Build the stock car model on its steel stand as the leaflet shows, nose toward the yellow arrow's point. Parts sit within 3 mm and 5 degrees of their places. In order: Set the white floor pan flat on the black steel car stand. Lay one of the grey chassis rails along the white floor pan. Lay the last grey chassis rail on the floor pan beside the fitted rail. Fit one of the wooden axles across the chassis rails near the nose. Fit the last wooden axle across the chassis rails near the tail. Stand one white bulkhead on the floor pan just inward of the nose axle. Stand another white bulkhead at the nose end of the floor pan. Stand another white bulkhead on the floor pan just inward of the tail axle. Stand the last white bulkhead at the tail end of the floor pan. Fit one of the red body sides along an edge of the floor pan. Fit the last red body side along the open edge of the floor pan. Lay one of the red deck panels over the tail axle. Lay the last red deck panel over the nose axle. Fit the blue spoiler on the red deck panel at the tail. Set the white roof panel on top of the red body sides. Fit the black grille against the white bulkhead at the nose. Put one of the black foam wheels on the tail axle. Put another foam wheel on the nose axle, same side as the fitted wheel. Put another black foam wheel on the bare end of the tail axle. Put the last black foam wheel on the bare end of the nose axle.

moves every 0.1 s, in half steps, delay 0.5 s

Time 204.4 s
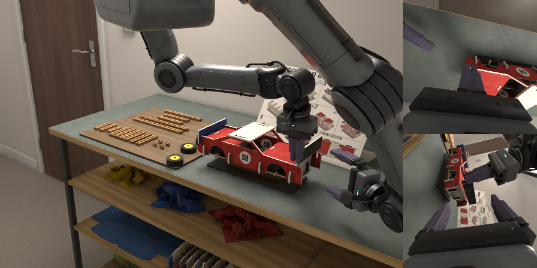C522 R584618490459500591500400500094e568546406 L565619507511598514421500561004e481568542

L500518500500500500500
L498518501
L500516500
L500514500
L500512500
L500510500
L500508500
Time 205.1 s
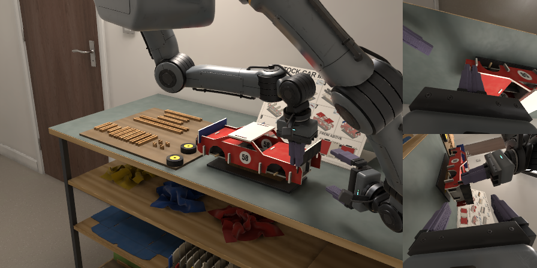C522 R584618490459500591500400500094e568546406 L565623507510599514420500560004e482568543

L500508500
L500510500
hold
hold
hold
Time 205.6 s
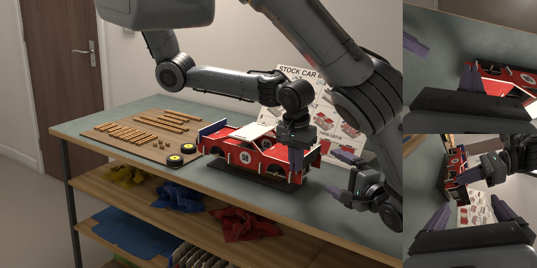C522 R584618490459500591500400500094e568545406 L565627507510599514420500560004e482568544

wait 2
L498492501
L498482501
L500476500
L500476500
L500474500
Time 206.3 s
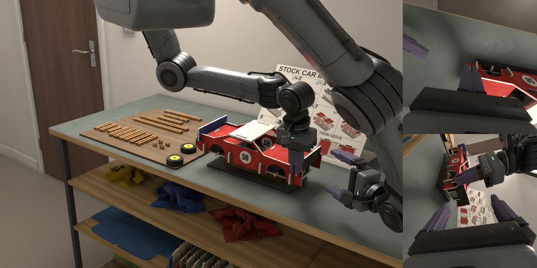C522 R584618490459500591500400500094e568546406 L565628506511598514420500560004e483567544

L500476500
L502486499
hold
hold
hold
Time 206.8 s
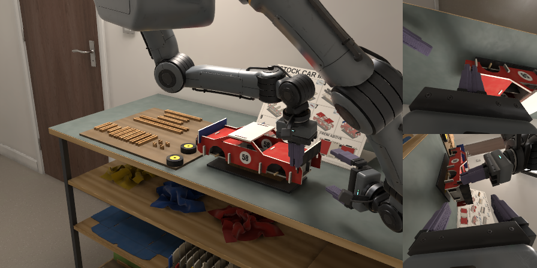C522 R584618490459500591500400500094e568546406 L565621507510599513420500560004e481568543

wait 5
L500504500
L501510502
L501514502
L498518501
L500518500
L500516500
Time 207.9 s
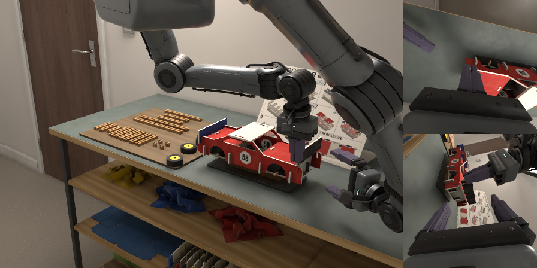C522 R584618490459500591500400500094e568546406 L565620507510599514420500560004e481568542

L500514500
L500512500
L500510500
L500510500
L500508500
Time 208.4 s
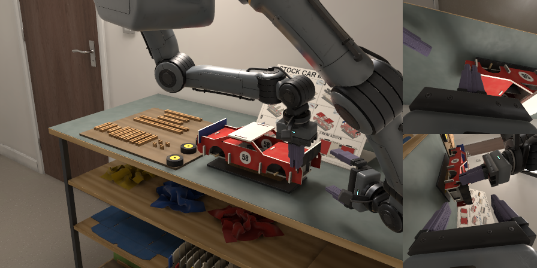C522 R584618490459500591500400500094e568546406 L565625507510599514420500560004e482568543

L498508501
hold
hold
hold
hold
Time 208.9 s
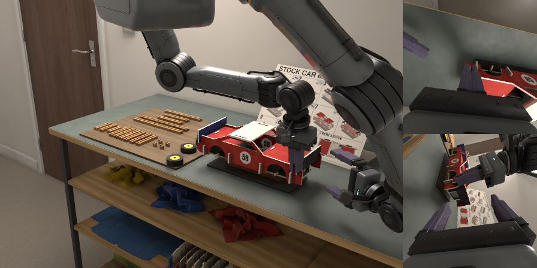C522 R584618490459500591500400500094e568545406 L565627507510598514420500560004e482568544

hold
L500502500
hold
hold
L500504500
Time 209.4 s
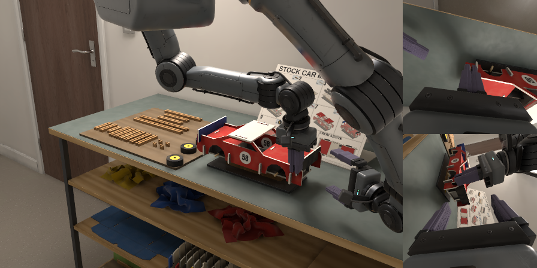C522 R584618490459500591500400500094e568546406 L565628507510599514420500560004e482568544

L500510500
L500512500
L500512500
L500508500
L500506500500500500510
L501504502500500500509
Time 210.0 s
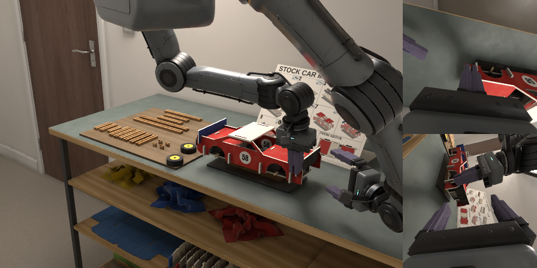C522 R584618490459500591500400500094e568546406 L565629507510599514420500560004e482568544

hold
L500500500
hold
hold
hold
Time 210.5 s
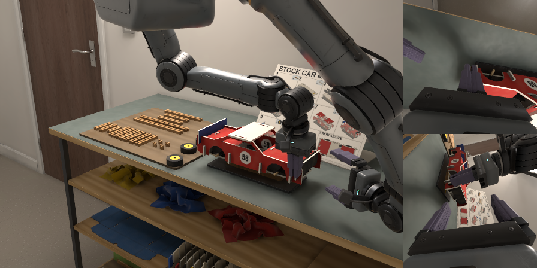C522 R584618490459500591500400500094e568546406 L565631507510599514420500560004e483567545

hold
L497474495
L495444492
L494420494
L493410504502502499540
L481428533503512493540e466510502
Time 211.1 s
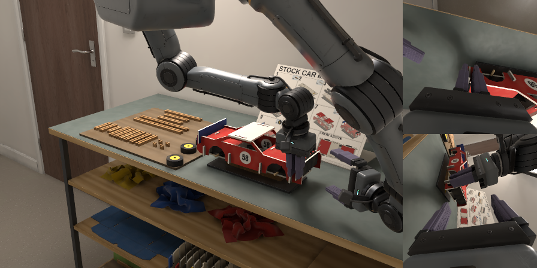C522 R584618490459500591500400500094e568546406 L565631507510599514420500560013e483567544

L463456561504522488540
L450482581506528487540
L447498585506532487540
L449504584505532485538
L447504585505532485500
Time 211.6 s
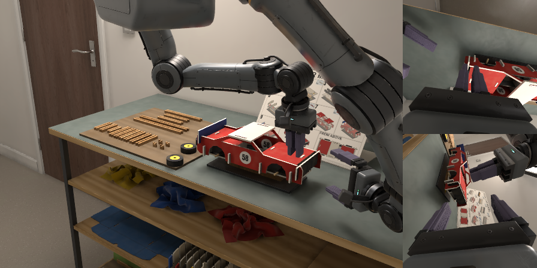C522 R584618489459500591500400500094e568545406 L563611508514598514423502564013e477569542

L447504585505532485500
L446504584504532483500e413466591
L446502584504532483500e420446617
L447502585505532485500e423420633
L446504584505530485500e422398627
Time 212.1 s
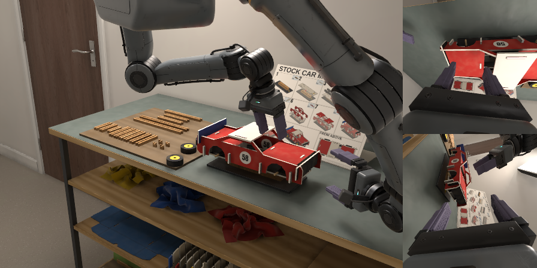C522 R584618490459500591500400500094e568545406 L549609532531594511446508583072e452571560

L446504584505530485500
L446502584504532483500
L445500582504532483500
L447500581504532483500
L447502581504532483500
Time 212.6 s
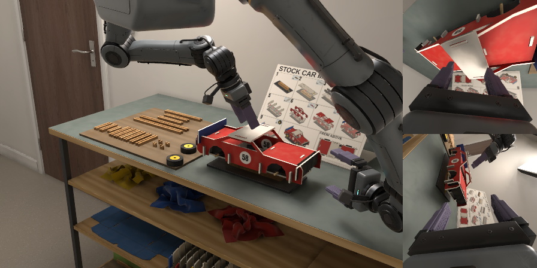C522 R584618490459500591500400500094e568545406 L534610556547588503475510596072e430553592

L446500584504532483500
L445500582504532483500
L446504579505532485500
L447514574505530485500
L459544559501524487500
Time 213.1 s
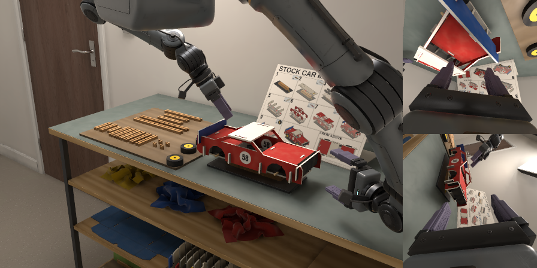C522 R584618490459500591500400500094e568545407 L520611579559580489507508599072e414521611

L471574540502516492500
L487590517
L498592504
L501576497500500500500
L500554500
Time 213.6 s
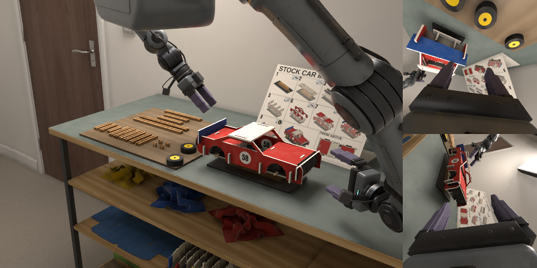C522 R584618490459500591500400500094e568545407 L506615600565572474536501593072e413505616

L499528503
L500508500
hold
L500500500
hold
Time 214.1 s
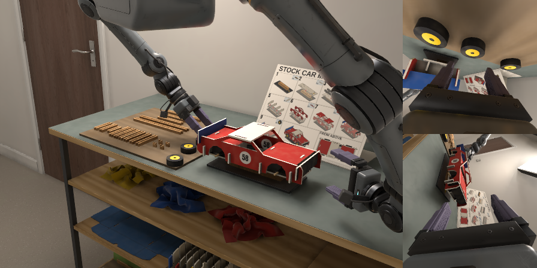C522 R584618490459500591500400500094e568545406 L504636602565570472539500592072e414526608

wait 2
L500510500
L500522500
L501524497
L501520497
L500512500
hold
